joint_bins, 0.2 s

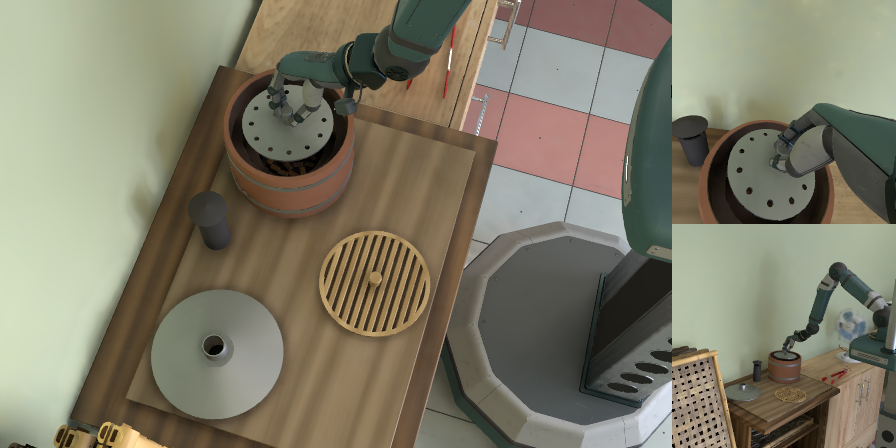R joints -3 49 117 -32 35, 618 59 180, 22 36 -91, 91 -42 6, 9, tips 15 34 124, 21 59 125, 4 58 125. Torso joints 854. Camera 370 659 1331, 10 -36 -93, -96 -28 0

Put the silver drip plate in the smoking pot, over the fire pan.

127 145 121 115 120 0 128 128 128 128 128 128 128 128 128 128
